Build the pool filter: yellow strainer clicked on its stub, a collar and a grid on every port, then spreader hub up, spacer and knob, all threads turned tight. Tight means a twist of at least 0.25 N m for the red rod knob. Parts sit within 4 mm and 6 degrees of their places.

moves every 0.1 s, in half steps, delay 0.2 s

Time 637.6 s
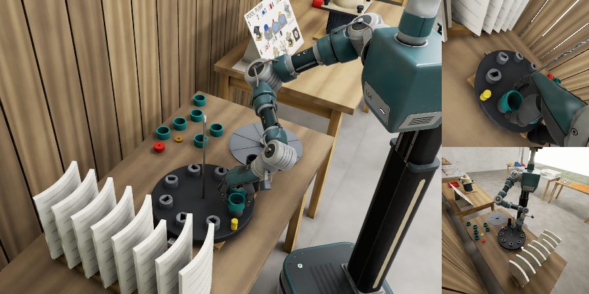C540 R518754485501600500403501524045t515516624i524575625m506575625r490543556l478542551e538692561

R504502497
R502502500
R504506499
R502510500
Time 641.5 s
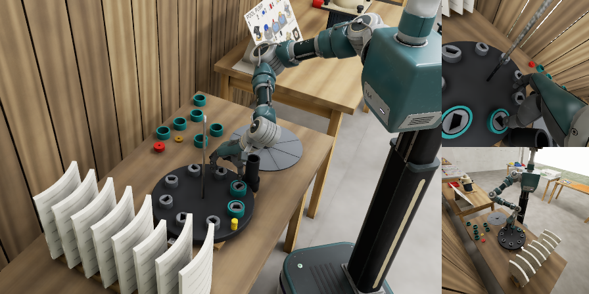C540 R511751514502600499413502549072t515504625i523590625m507590625r490540565l479539559e543686581

R488512606500534502500e532478557
R491514607500536500500e534478553
R492514605500536500500e533478547
R497514600502536500500e532480541
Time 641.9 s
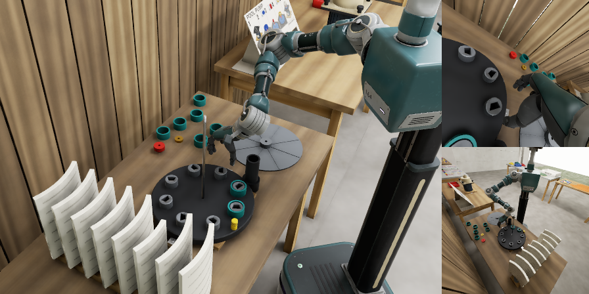C540 R508754537501600500427501569072t515504625i524590625m507590625r490540566l479539560e550682594

R499514596502538502500e529482536
R498514594500538502500e526482532
R498514592500538500500e523482528
R500514589500536500500
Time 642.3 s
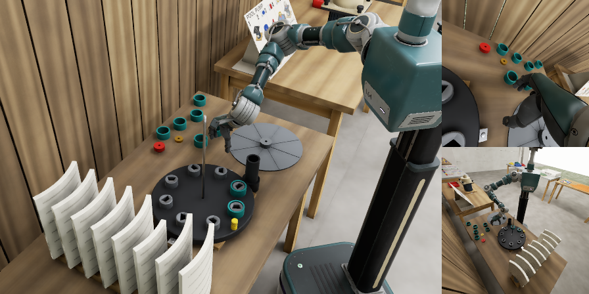C540 R507757558501600500449501586072t515504625i524590625m507590625r490540566l479539560e557678603

R498514590500536500500
R494512590500536502500
R492512583500534502500
R493512574502530500500
